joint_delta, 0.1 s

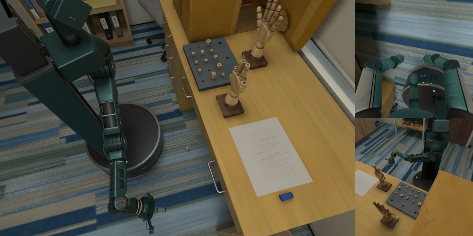R joints 116 52 43 50 -83 111, -66 -562 450, 22 -6 -97, -68 70 -20, 50, tips 0 -34 152, 29 17 153, -29 17 153. Torso joints 218. Base. Camera -1 -719 1512, 26 41 -87, 81 -59 -3

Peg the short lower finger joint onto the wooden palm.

R500500505499497504500t500500500i500500500m500500500 T473 B500500500
